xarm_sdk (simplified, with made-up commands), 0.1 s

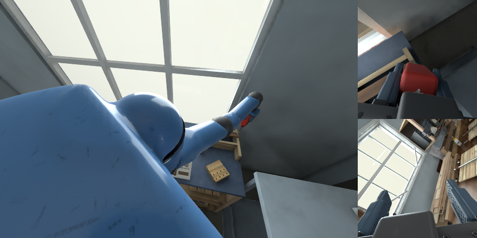R 168 -761 1669, -9 -100 -1, -72 7 -69, 94. L 794 369 1147, 35 5 -93, 15 -99 0, 46. Base. Head 62 46. Camera 67 70 1763, 33 61 -72, 88 -47 0
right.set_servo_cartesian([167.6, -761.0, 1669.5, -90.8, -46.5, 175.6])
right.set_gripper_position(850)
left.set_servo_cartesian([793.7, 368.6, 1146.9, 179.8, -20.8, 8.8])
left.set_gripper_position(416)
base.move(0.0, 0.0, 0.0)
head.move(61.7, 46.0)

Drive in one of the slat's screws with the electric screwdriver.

right.set_servo_cartesian([168.7, -760.4, 1669.8, -90.7, -46.5, 175.6])
left.set_servo_cartesian([793.5, 368.1, 1143.6, 179.8, -20.6, 8.7])
left.set_gripper_position(328)
base.move(-0.1, 0.0, 0.0)
